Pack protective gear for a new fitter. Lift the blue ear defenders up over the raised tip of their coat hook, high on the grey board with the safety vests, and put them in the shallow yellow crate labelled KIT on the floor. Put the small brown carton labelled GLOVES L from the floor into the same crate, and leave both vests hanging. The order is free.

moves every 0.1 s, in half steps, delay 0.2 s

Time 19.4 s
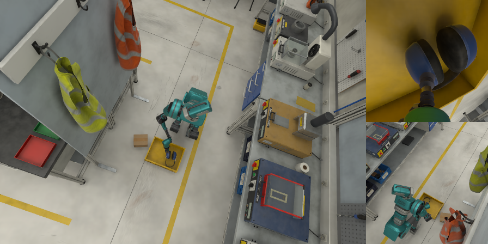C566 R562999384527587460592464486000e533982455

hold
hold
hold
hold
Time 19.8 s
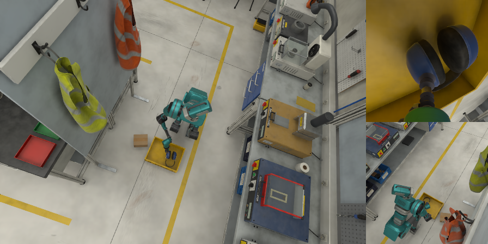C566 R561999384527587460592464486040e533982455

hold
hold
R495480505502500500500e478492509
R490460511e460486520
R481450515504498501500e453482525
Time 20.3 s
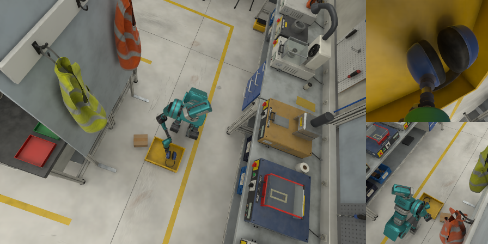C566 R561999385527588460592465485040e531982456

R469446517506498503500e449476526
R456446519508500503500e441470523
R444448521507500505500e436464520
R431452525509500506500
